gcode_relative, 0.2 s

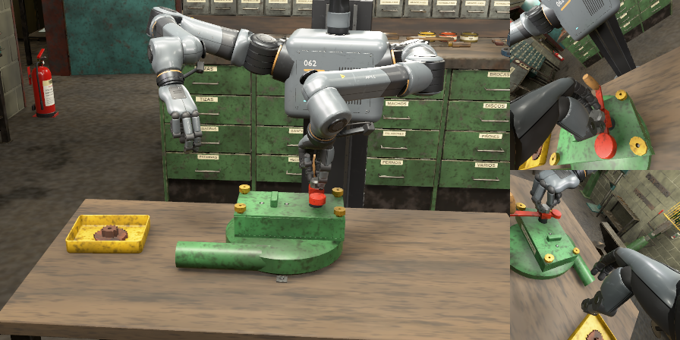R 556 -303 245, 1 -1 -100, 82 57 0, 51, tips 17 13 123, 27 80 125, 6 80 125, -13 40 67. L 570 11 181, 1 -1 -100, 92 39 0, 23, tips 18 -28 123, 25 -68 125, 6 -68 125, -14 -43 56. Base. Camera 1935 140 763, -91 -18 -38, -20 98 0

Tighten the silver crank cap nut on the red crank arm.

T1 G91 G1 X0.0 Y0.0 Z0.0 A0.0 B0.0 C0.0 S50.9
T2 G91 G1 X-0.6 Y-0.3 Z0.9 A0.1 B0.6 C-10.8 S8.5
